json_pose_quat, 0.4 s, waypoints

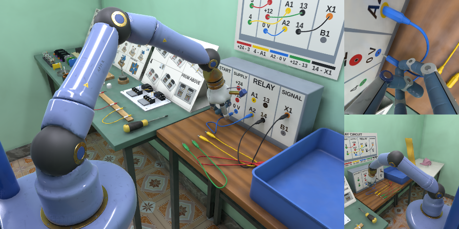R 667 49 60, 35 -6 -93, -92 13 -36, 13, tips 0 28 102, 7 -2 142, -7 -1 142. Base. Camera -34 -523 582, 53 68 -50, 78 -62 -2
{"arm": {"position": [0.667, 0.049, 0.060], "rotation": [0.116, -0.643, 0.744, -0.141], "gripper": 0.013, "thumb": [0.000, 0.028, 0.102], "index": [0.007, -0.002, 0.142], "middle": [-0.007, -0.001, 0.142]}, "base": [0.000, 0.000, 0.000]}

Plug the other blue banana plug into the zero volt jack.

{"arm": {"position": [0.670, 0.049, 0.062], "rotation": [0.111, -0.653, 0.738, -0.130], "gripper": 0.016, "index": [-0.009, -0.003, 0.132], "middle": [0.009, -0.003, 0.132]}, "base": [0.000, 0.000, 0.001]}
